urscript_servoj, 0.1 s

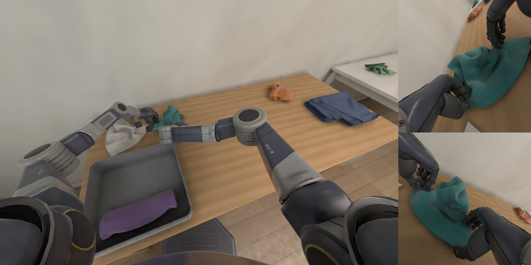R joints -15 76 -107 57 38 -71 106, 567 117 825, 14 2 -99, 97 -22 14, 54, tips 15 11 125, 21 81 125, 4 81 126, -13 81 122, -27 82 110. L joints 42 69 -90 44 112 -42 -64, 667 278 817, 17 -3 -99, -69 71 -14, 0, tips 16 -42 122, 21 -57 125, 4 -57 124, -13 -52 121, -27 -55 109. Torso joints 572. Base. Head 0 52. Camera 109 2 1426, 62 0 -79, 0 -100 0
servoj([-0.2577, 1.3224, -1.8602, 1.0012, 0.6691, -1.2400, 1.8556]) # right
rq_move(111) # right
set_thumb([0.015, 0.011, 0.125]) # right
set_index([0.021, 0.081, 0.125]) # right
set_middle([0.004, 0.081, 0.126]) # right
set_ring([-0.013, 0.081, 0.122]) # right
set_little([-0.027, 0.082, 0.110]) # right
servoj([0.7401, 1.1960, -1.5721, 0.7748, 1.9608, -0.7248, -1.1244]) # left
rq_move(255) # left
set_thumb([0.016, -0.042, 0.122]) # left
set_index([0.021, -0.057, 0.125]) # left
set_middle([0.004, -0.057, 0.124]) # left
set_ring([-0.013, -0.052, 0.121]) # left
set_little([-0.027, -0.055, 0.109]) # left
set_torso([0.572])
set_base([0.000, 0.000, 0.0000])
set_head([-0.0016, 0.9021])

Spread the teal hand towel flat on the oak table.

servoj([-0.2692, 1.3165, -1.8894, 0.9803, 0.6784, -1.2196, 1.8716]) # right
rq_move(126) # right
set_thumb([0.015, 0.014, 0.125]) # right
set_index([0.021, 0.078, 0.125]) # right
set_middle([0.004, 0.078, 0.126]) # right
set_ring([-0.013, 0.078, 0.122]) # right
set_little([-0.027, 0.081, 0.109]) # right
servoj([0.7356, 1.1932, -1.5703, 0.7664, 1.9620, -0.7252, -1.1303]) # left
set_thumb([0.017, -0.051, 0.119]) # left
set_index([0.021, -0.049, 0.122]) # left
set_middle([0.004, -0.055, 0.123]) # left
set_base([0.000, 0.000, -0.0001])
set_head([0.0005, 0.9022])
